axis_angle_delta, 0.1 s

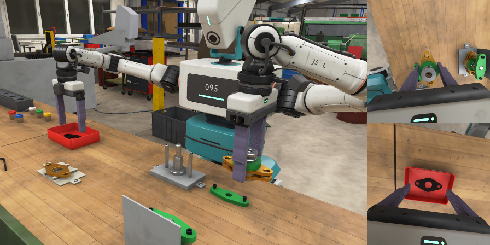R 390 -447 62, 1 1 -100, 1 100 1, 122. L 421 271 138, 0 0 -100, 100 0 0, 58. Base. Camera 934 496 418, -75 -58 -32, -62 79 2

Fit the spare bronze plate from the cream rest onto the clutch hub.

right position: 1.6 1.8 1.8; rotation: 0.22 0.98 0.00 0.2; gripper: 12.8
left position: 0.0 0.0 0.3; rotation: 0.35 -0.83 -0.43 0.1; gripper: 4.8
